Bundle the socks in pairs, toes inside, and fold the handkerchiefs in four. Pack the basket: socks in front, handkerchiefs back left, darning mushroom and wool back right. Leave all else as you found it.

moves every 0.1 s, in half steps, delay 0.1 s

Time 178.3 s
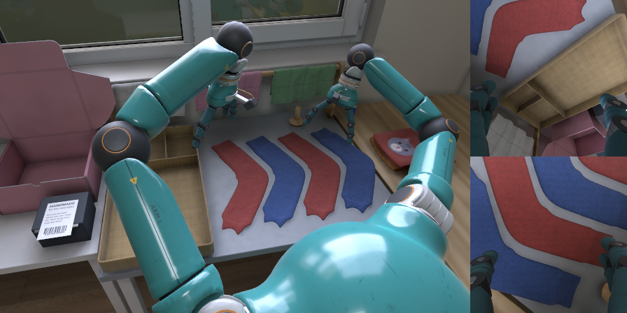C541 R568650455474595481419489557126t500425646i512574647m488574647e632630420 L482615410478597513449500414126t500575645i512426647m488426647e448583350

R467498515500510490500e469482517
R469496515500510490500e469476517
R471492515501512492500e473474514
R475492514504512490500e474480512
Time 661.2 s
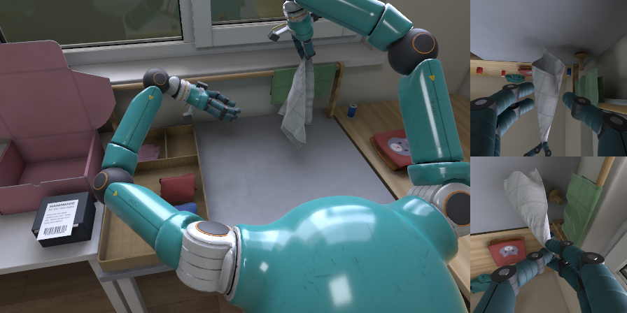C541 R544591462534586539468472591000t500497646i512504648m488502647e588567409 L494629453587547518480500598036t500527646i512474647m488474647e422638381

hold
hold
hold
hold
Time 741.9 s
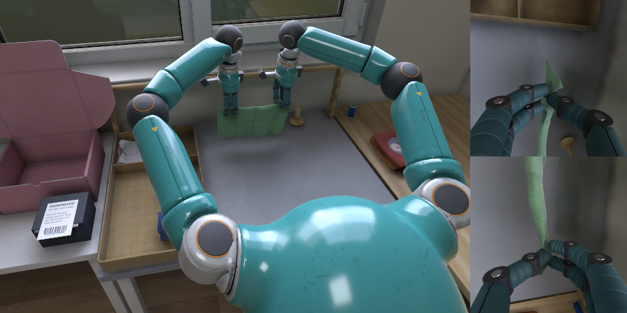C541 R531635468497599514482486597000t500494643i512507645m488506645e597593426 L491634460498599514481486597000t500506643i512493645m488493646e447597395

R500512510502500500500 L496512512
R500512512504500501500 L496512512502500500500
R500514514504500501500 L496514512504500501500
R498514514 L496514513
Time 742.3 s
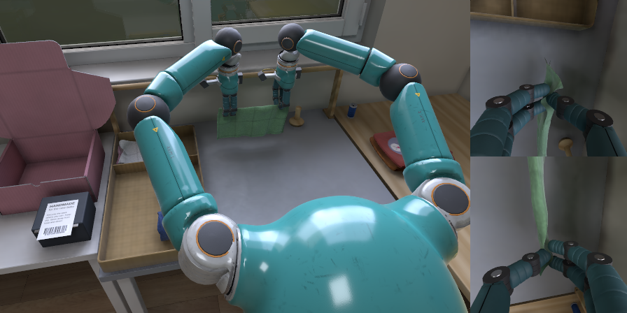C541 R531637470497599515482484597000t500494643i512507645m488506645e597595427 L490637463497599515481485597000t500506643i512493645m488493646e447598396

R498514514502500500500 L494514513504498501500
R498514514504500501500 L496514513
R500514512504500501500 L496514512504500501500
R500514512504498501500 L496514512
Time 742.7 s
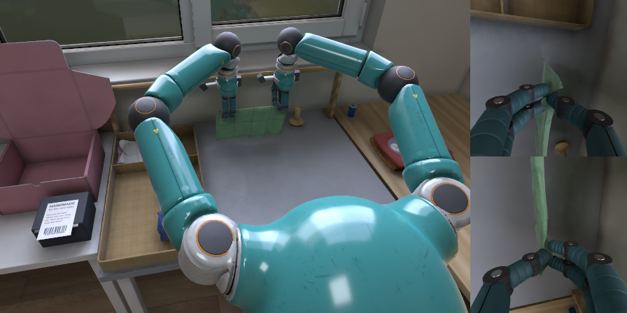C541 R530640474497598517482482597000t500494643i512507645m488506645e597596427 L489640466497598518480482596000t500506643i512493645m488493646e447599397

R500514514 L496514513502500500500
R498512514502500500500 L496514513504500501500
R498510510 L496512510
R499508506502500500500 L497508506
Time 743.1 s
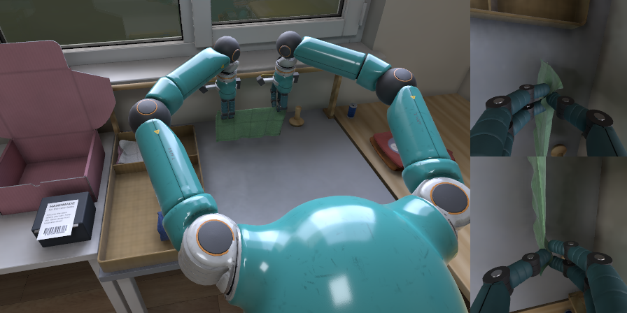C541 R530643476496598519481481596000t500494643i512507645m488506645e596598428 L488643468496598520481480596000t500506643i512493645m488493646e447601397

R501504504 L499502504
R502502502502500500500 L500500502
hold
hold
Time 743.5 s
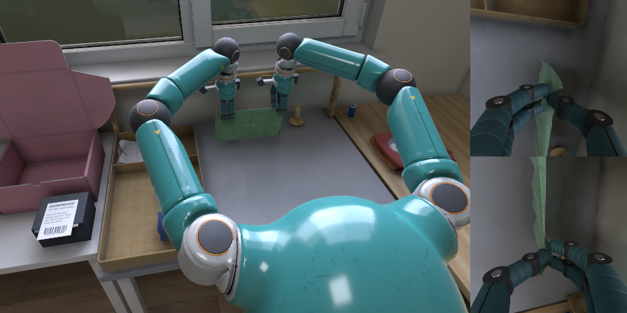C541 R530644477496598520481479596000t500494643i512507645m488506645e596599428 L488644469496598520481479596000t500506643i512493645m488493646e447601397

hold
hold
hold
hold
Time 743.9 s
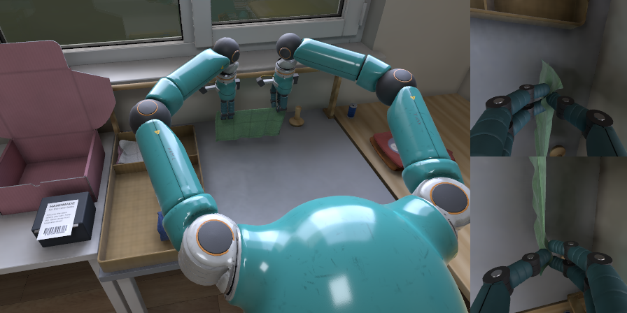C541 R530644477496598520481479596000t500494643i512507645m488506645e597599428 L488644469496598520481479596000t500506643i512493645m488493646e447601397

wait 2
R501506496 L500506498502500500500
R501512494502500500500 L501512494504500501500
R502516490504500501500 L502518490504500501500
R502518486506500501500 L502518486504500501500
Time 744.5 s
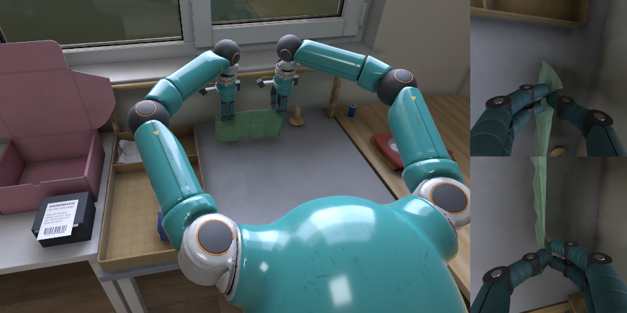C541 R530645476496598521481479596000t500494643i512507645m488506645e598599428 L488645468496598522481478596000t500506643i512493645m488493646e446602397

R503514482506500501500e521494497 L503514482504500501500
R503510480504500501500 L504510478506500501500
R504504476504500503500 L506506477
R506506477504500503500 L506504477504500501500
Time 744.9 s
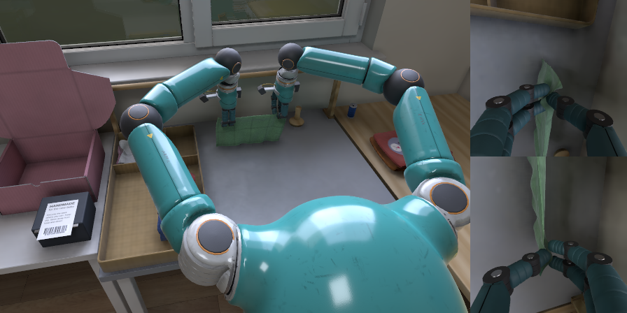C541 R531648473495597525481475595000t500494643i512507645m488506645e602599428 L489648465495597525481474595000t500506643i512493645m488493646e442603395

R506506477504500501500 L506504477504500501500
R504506476504500501500 L504506476504500501500e486492487
R504504476504500501500 L504506476504500501500
R504504476504500501500 L504506476504500501500
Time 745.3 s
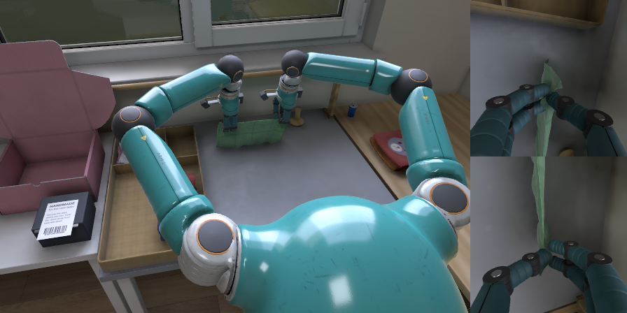C541 R532649468494596528482471594000t500494643i512507645m488506645e606599428 L490649460495596528481471594000t500506643i512493645m488493646e438602392

R504508478504500501500 L504508478504500501500
R504512478504500501500 L506510479504500501500
R506512479504500501500 L506512479504500501500
R506510479504500501500 L504512478
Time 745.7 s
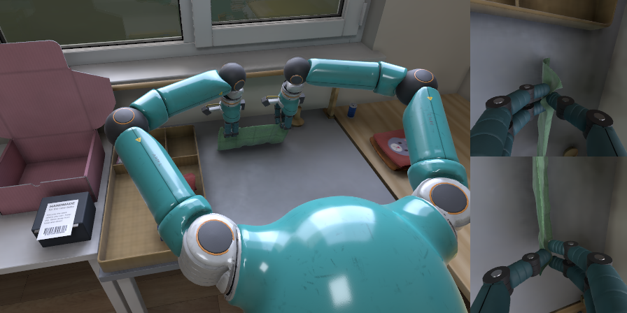C541 R533651463494595531482468593000t500494643i512507645m488506645e609598427 L491651455494595532481468593000t500506643i512493645m488493646e435602390

R504512478 L504512478502500500500
R503512480502500500500 L504512478504500501500
R503512480504500501500 L503512480504500501500
R503514480504500501500e509496497 L505514481504500501500
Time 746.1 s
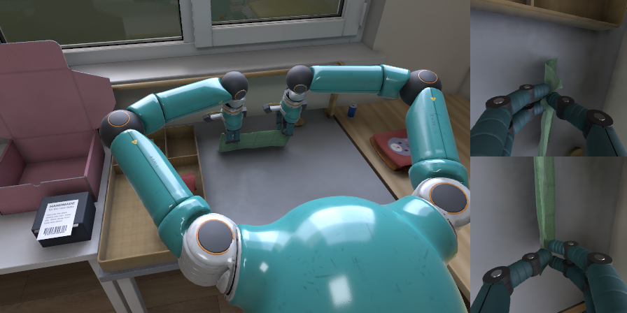C541 R534654458493594534482466592000t500494643i512507645m488506645e612599427 L492653450494594534481465592000t500506643i512493645m488493646e433603388

R503516482504500501500e509496497 L505516483
R503516482 L503516482502500502500
R503518482502500500500 L503518482502500500500
R503518482 L503518482504500501500
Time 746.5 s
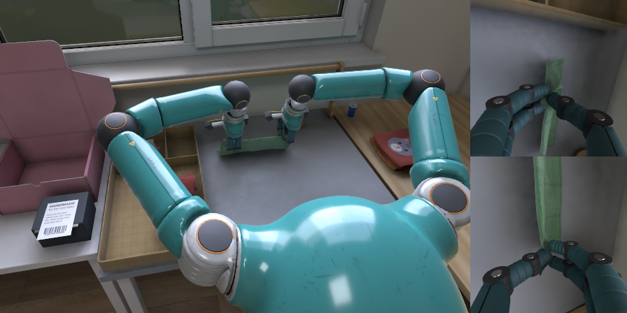C541 R534657454493593536482463591000t500494643i512507645m488506645e613599426 L492657446493593536482463591000t500506643i512493645m488493646e432604387

R503516482502500500500 L503516484
R503516482504500503500 L505516483502500500500
R505518485 L505518483502500500500
R505518485502500500500 L503518482504500501500
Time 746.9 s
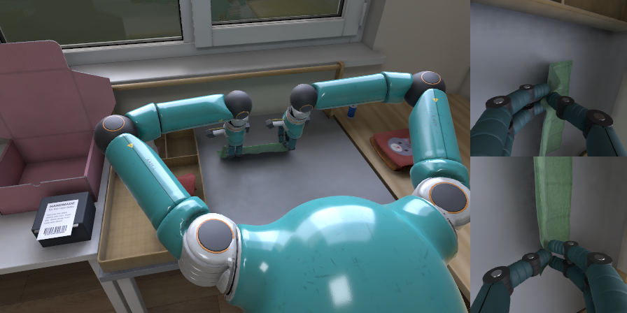C541 R535660450492592538483461590000t500494643i512507645m488506645e614600427 L493660442493592539482461590000t500506643i512493645m488493646e430605387

R503518482504500501500 L503518484
R501516480 L503518482502500500500
R503516482502500500500 L503516482502500500500
R503516484502500500500 L503516482504500501500
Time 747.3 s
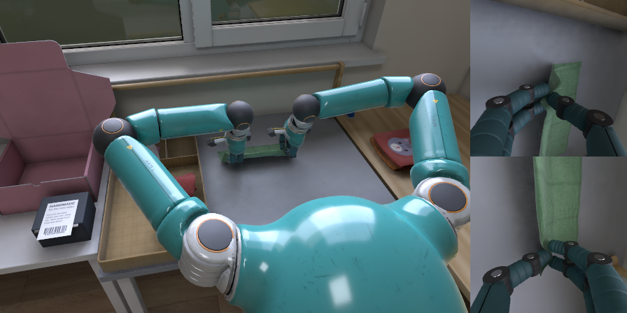C541 R536664447492591540483459590000t500494643i512507645m488506645e615601427 L494664439492591541482459589000t500506643i512493645m488493646e429606386

R503518482504500501500 L503518482
R503518482 L505516483502500500500
R503516480504500501500 L505514483504500501500
R503514480e498498500 L503514480504500501500e500498500
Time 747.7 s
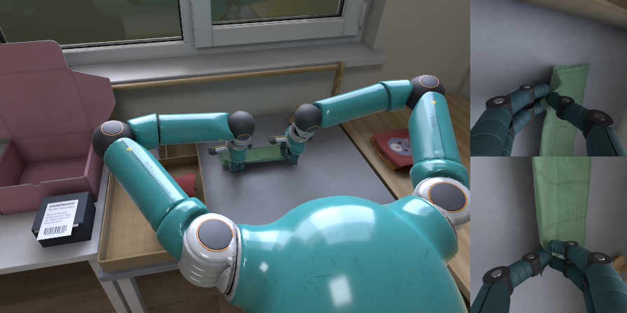C541 R537668443491590542483457589000t500494643i512507645m488506645e615603427 L495668435492590543482457588000t500506643i512493645m488493646e429608386

R503512480504500501500 L503514480
R503512480 L503512480502500500500
R505512485502500500500 L503512484504500501500
R504508488 L502508488
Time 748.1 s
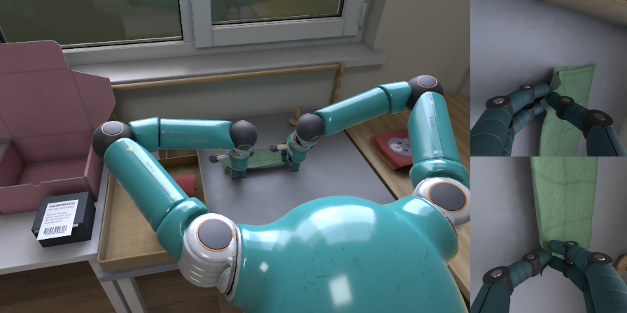C541 R537671439491589545484454587000t500494643i512507645m488506645e615603428 L495671431492589545482454587000t500506643i512493645m488493646e428608386

R501504492 L503504492
hold
hold
hold
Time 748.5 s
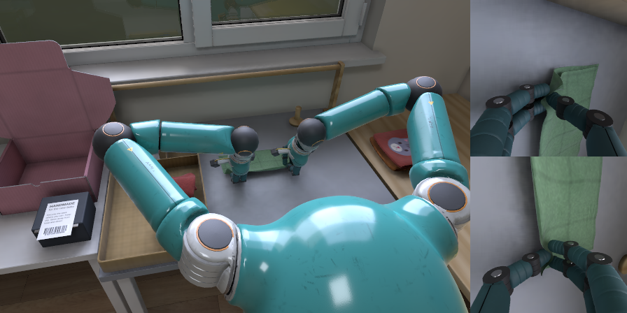C541 R538672437491589545484454587000t500494643i512507645m488506645e614604428 L496672429491588546482453587000t500506643i512493645m488493646e428609386

R500498498504500501500 L499500496502500500500
R501496492506500501500t500504498i500496498m500496498 L499498492506500503500t500494497i500505498m500505497
R504496490506498501500t500497501i500501500m500502500 L500496490506500503500t500502500i500499500m500499499
R504496490506500501500t500492502i500506501m500507501 L502496490506500501500t500508502i500494501m500495501
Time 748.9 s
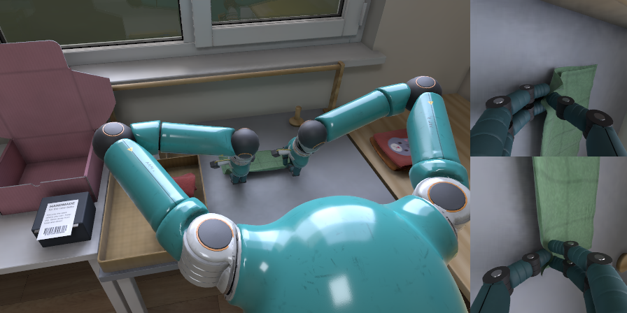C541 R538672436491587548484451586000t500494643i512507645m488506645e614604428 L496672428490587548483451585000t500506643i512493645m488493646e428609386

R504498490506500501500t500488503i500510502m500511502 L499496492506500501500t500512502i500490501m500491501
R502498490504500501500t500491502i500507501m500508501 L500498490504500501500t500509502i500493501m500493501
R503496492504500501500t500492501i500508501m500508501 L500498490504500501500t500508501i500492501m500492501
R502496490506500501500t500496500i500504500m500504500 L500496490506500501500i500496500m500496500
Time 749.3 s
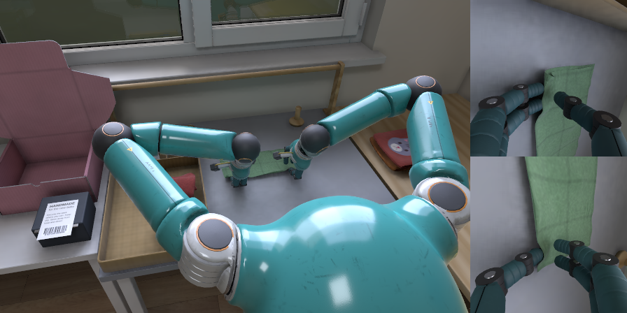C541 R539671434490585551484448584015t500483645i512515646m488515646e614603428 L496671426490585551483448583014t500516645i512485646m488485646e428609386

R502498490506500501500t500495500i500506500m500505500 L500496490506500501500t500505500i500494500m500494500
R502498490506500501500m500504500 L500498490506500501500i500497500m500497500
R504496490506500501500t500495500i500505500m500505500 L501498492506500501500t500505500i500495500m500495500
R503496492504500501500 L501498492
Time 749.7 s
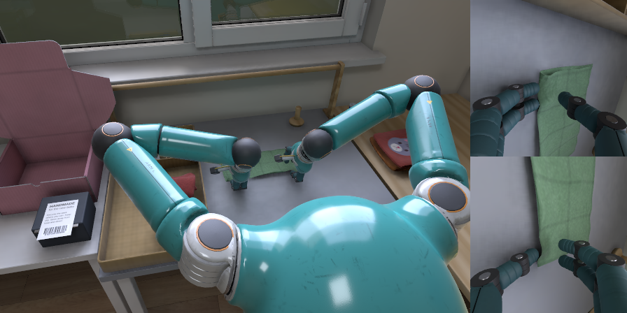C541 R539670432489583555484444581026t500478645i512521646m488521646e613603428 L496670424489583555483444581024t500521646i512480646m488480647e428609386

R501498494502500500500 L501498494502500500500
R500500498
hold
hold
R502490498498500500500t500496500i500504500m500504500 L501484494498500500500t500505500i500495500m500495500
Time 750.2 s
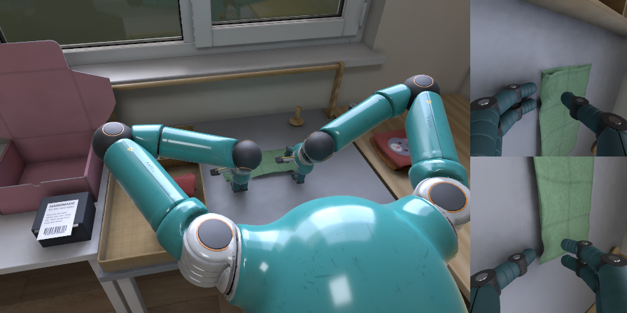C541 R540670431489582556485443580031t500475645i512524647m488523646e613603428 L496670423489582557483442580030t500524646i512477646m488477647e428609386

R505480495e509482493 L502468490494500499500t500504500i500496500m500496500
R510472491496500499500e512474488 L505462493492494497500t500508500i500492500m500492500
R512472492494500499500t500497500i500504500m500504500 L509466497491486492500e512472500
R517472497494500499500t500493500i500507500m500508500 L513474506489476490500
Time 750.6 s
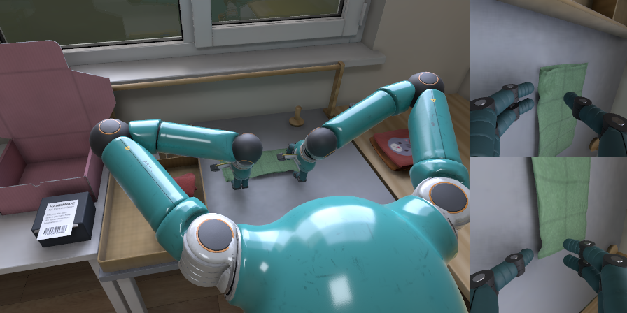C541 R541666430489583555484444581038t500472645i512527647m488527647e614600427 L496665421489584554481445582039t500529646i512473647m488473647e428605385

R520474499494500499500i500507500m500507500 L514482513488470488500
R526480502494500499500 L513486516488468486500
R530482505494500499500 L513486516489470484500
R532482505494500499500 L514488514488470486500
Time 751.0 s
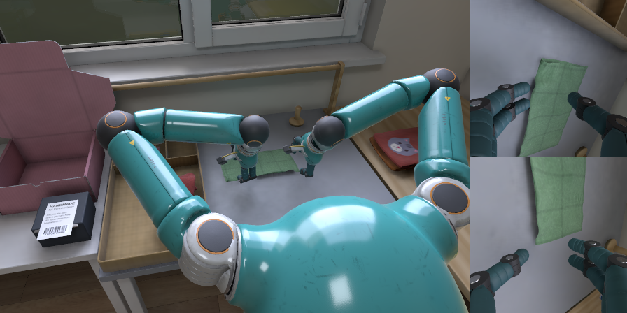C541 R545661430490585551484448584051t500466645i512533647m488534647e621596424 L499660423487589544460455580048t500533646i512468647m488469647e433602388

R532482505494500499500 L514488514490468486500
R534484506494500497500 L513488516490468486500
R534484506494500497500 L513488516488468486500e513492508
R532484505494500499500 L513488516488468486500
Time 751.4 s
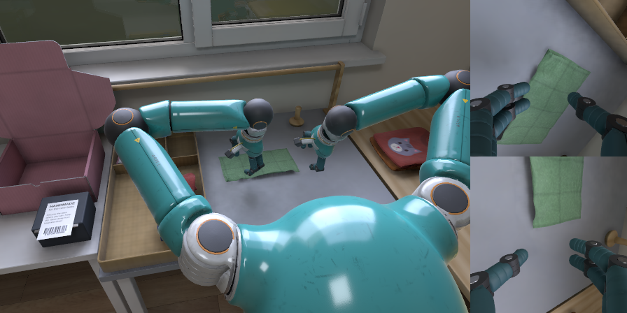C541 R552657431491588547483452586052t500465645i512534647m488534646e630596419 L502657426488594533438467571048t500533646i512468647m488469647e436602391

R532482505494500499500 L513486516490470486500
R533482508494500499500 L514488514490470486500
R533484508494500499500 L512488514488468486500
R534484506494500499500 L513488516488468486500
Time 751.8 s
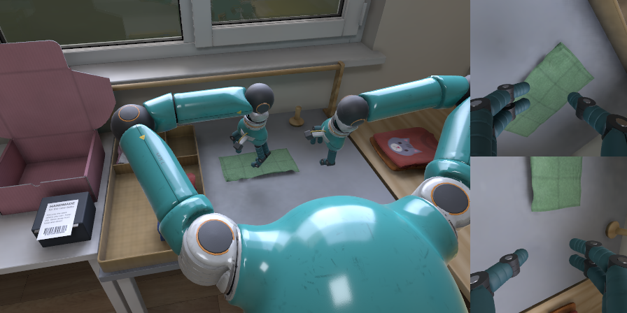C541 R559653432491590543483456588052t500465645i512534647m488534646e639595414 L505655430492597522420480556048t500533646i512468647m488468647e439601392

R534484506494502497500 L513490516490468486500
R532484505494502497500 L512492514491468490500
R532482505492500499500 L514496514493466493500
R534482506494500499500 L514498514493466495500
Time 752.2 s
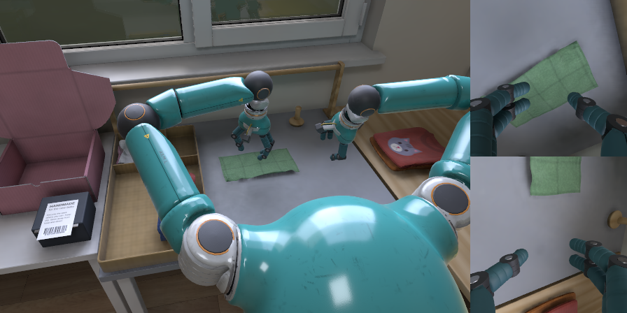C541 R567650433492592539483460590052t500465645i512534647m488534646e646596409 L508652433497599513407493536048t500533646i512468647m488468647e442602395

R534484506494500499500 L514498514492466497500
R531484507494500499500 L514498514494464497500
R531484507494500499500 L513498516494464497500
R534484506494500497500 L513498516492466497500
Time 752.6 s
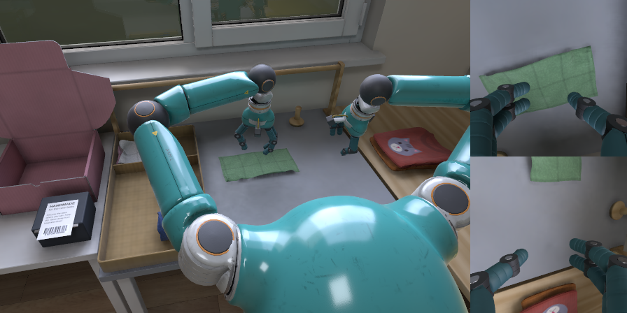C541 R574646434493593535482465592052t500465645i512534647m488534646e652597404 L511652436498600507401497510048t500533646i512468647m488468647e447602397

R532484505494500497500 L514498514493466495500
R526486504494500499500 L510498512494470497500
R520490503 L509498508496480497500
L505498505498490498500
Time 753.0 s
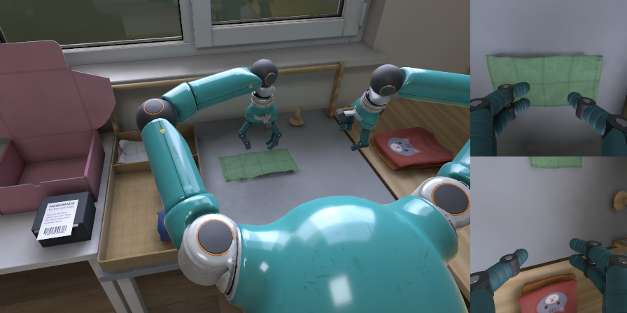C541 R580643435494595531482469593052t500465645i512534647m488534646e656597400 L514651439499600501401499485048t500533646i512468647m488468647e451602399

L502500502500496500500
R500500500
hold
hold
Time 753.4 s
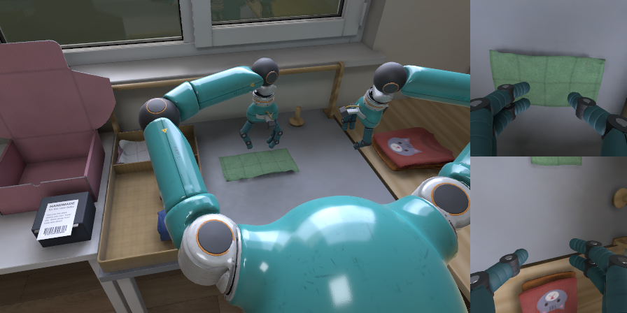C541 R582642436494595530482469593052t500465645i512534647m488534646e657597399 L515651439500600500402500480048t500533646i512468647m488468647e452602400

hold
L500510502t500495500i500505500m500505500
L499520504
L499530506t500498500i500501500m500501500
L501534506t500493498i500505499m500505499
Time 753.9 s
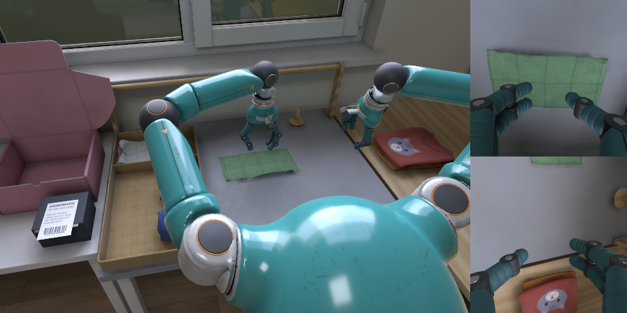C541 R582642436494595530482469593052t500465645i512534647m488534646e657597399 L515654440500600500402500480040t500529646i512472647m488472647e452603400

L501538506t500497499i500502500m500502500
L501536508t500493498i500505499m500505499e501514504
L501536508t500502501i500500501m500500501e503512505
Re498494498 L501536506m500499500e501514504
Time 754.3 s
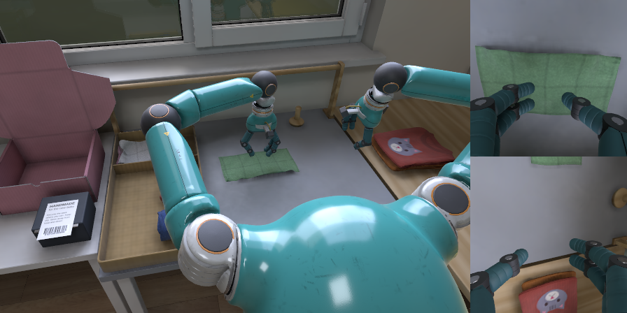C541 R582642436494595530482469593052t500465645i512534647m488534646e657597399 L515662442500600500402500480032t500524644i512475646m488475646e452607401

L501536504500502498500
L499534504i500499500m500499500
L500532502500500500500
L500522500
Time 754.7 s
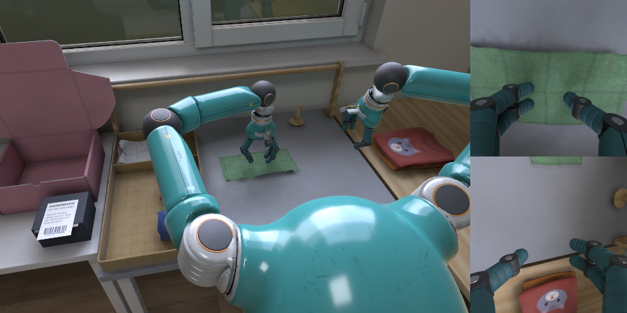C541 R582642436494595530482469593052t500465645i512534647m488534646e657597398 L515670442500600500402500481037t500528646i512474647m488474646e452610402

L500512500
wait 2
L500500500
L500504500
L500506500
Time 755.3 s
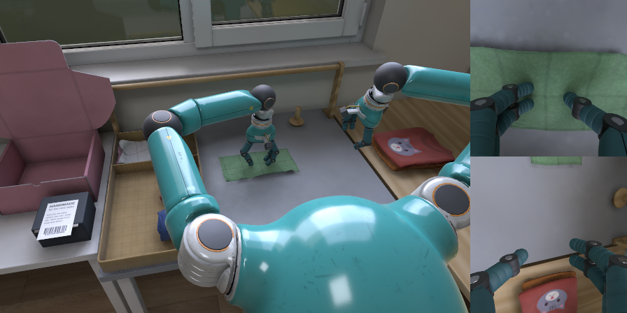C541 R582642436494595530482469593052t500465645i512534647m488534646e657597398 L515672443500600500402500481037t500528646i512473647m488474647e452612402

L500508500
L500510500
L500512500
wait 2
L498510500t500499500
L498510500498500502500
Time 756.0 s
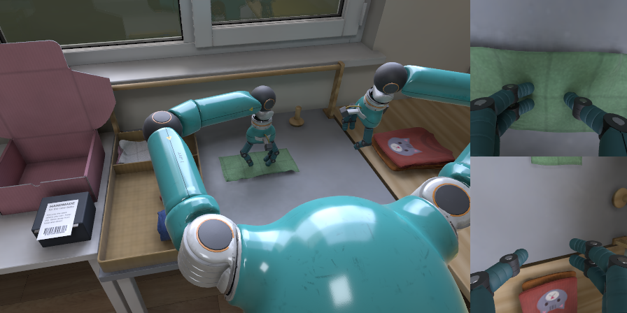C541 R582642435494595530482469593052t500465645i512534647m488534646e657597398 L515673443500600501402500481037t500528645i512474646m488474646e452612402

L500508500m500499501
L500508500500500502500
hold
Lm500498501
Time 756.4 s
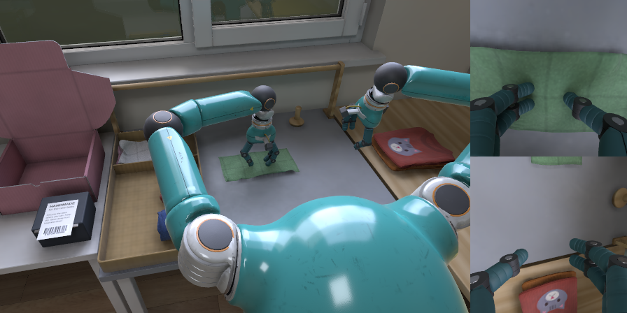C541 R582642436494595530482469593052t500465645i512534647m488534646e657597398 L515673443500600500402500481036t500528645i512474646m488474646e452612402

Li500499501
hold
hold
L498510500i500498501m500497501
L498510500498500500500
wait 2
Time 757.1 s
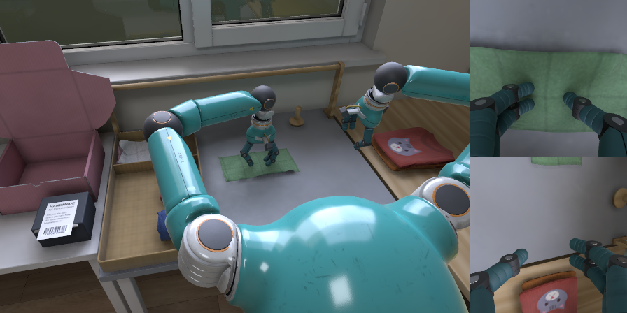C541 R582642435494595530482469593052t500465645i512534647m488534646e657597398 L515673443501600500402501481036t500527645i512474647m488474647e452612402

Lm500497501
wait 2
Lt500498500i500501500m500501500
Lt500495499i500504499m500504499
L500510500500500500500t500492498i500506499m500506499
Li500506499m500506499
Lt500494499i500505499m500505499
Lt500496499i500504499m500504499
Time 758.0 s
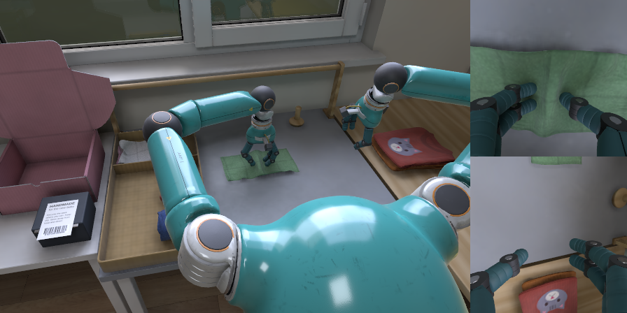C541 R582642436494595530482469593052t500465645i512534647m488534646e657597398 L515673443501600500402501481026t500521644i512478646m488478646e452613402

L496510499500500500500t500497500i500504500m500504500
Lt500497500
L498510498
L498510498498500500500t500498500i500503500m500502500
